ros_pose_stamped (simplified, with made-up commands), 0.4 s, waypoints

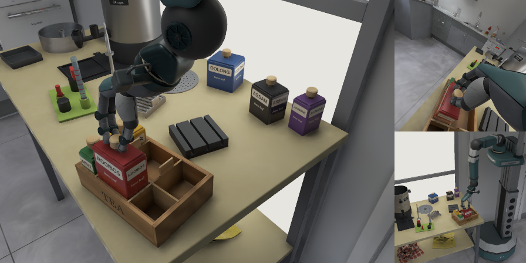R 449 285 146, -7 27 -96, 98 22 -1, 16, tips 15 29 124, 24 59 125, 6 61 125. Camera 37 368 473, 68 -39 -62, -50 -87 -1
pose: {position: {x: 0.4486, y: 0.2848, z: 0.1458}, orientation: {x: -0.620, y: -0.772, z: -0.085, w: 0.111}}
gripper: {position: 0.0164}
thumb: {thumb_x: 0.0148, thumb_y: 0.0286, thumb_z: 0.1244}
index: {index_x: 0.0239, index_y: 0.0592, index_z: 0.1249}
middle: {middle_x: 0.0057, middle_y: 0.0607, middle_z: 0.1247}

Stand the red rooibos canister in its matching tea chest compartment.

pose: {position: {x: 0.4477, y: 0.2869, z: 0.1132}, orientation: {x: -0.617, y: -0.775, z: -0.084, w: 0.111}}
gripper: {position: 0.0019}
thumb: {thumb_x: 0.0158, thumb_y: 0.0396, thumb_z: 0.1215}
index: {index_x: 0.0227, index_y: 0.0539, index_z: 0.1234}
middle: {middle_x: 0.0060, middle_y: 0.0556, middle_z: 0.1228}
